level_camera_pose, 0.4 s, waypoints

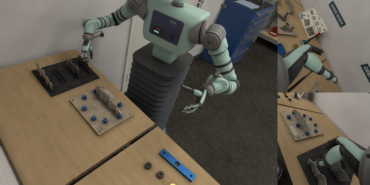R -189 736 1039, 23 97 -8, -38 1 -92, 33, tips 13 16 105, 18 62 105, 4 62 105. L 272 530 572, -99 -8 -7, -3 -39 92, 81, tips 13 10 103, 18 -89 104, 3 -89 105. Base. Camera 854, 11 68 73, 99 -17 0
R453684510523597492462501408033t500500500i500500500m500500500 L568633393401492493497461592081t500500500i500500500m500500500 B500500500

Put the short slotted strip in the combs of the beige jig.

R447684519528591471428500431033
